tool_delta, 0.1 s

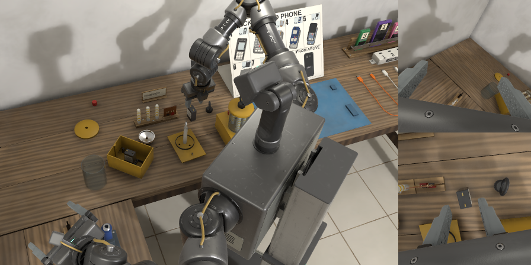R 67 1308 1226, -10 98 19, 88 0 48, 42. L -261 992 528, -67 40 63, 60 -21 77, 110. Base. Camera 1405, 5 77 64, 100 -7 0

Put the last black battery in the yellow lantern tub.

R500500504500500500500 L500500500 B500500500
